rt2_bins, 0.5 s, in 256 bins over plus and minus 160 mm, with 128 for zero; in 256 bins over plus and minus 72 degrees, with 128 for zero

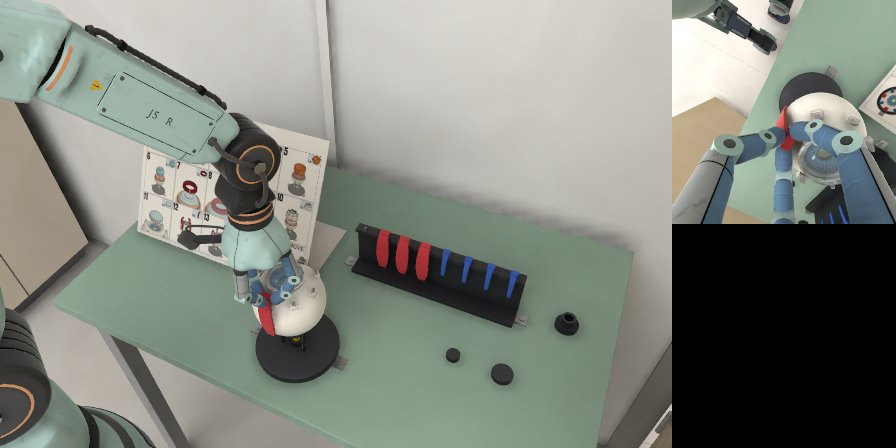R 272 -158 1002, -9 -1 -100, 100 -3 -9, 10, tips 0 -7 145, 14 7 146, -15 8 146. Base. Camera -121 -520 1646, 62 36 -70, 45 -89 -6

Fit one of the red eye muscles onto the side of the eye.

0 128 128 133 128 128 128 255 128 128 128 127 128 128 128 128 128 128 128 128
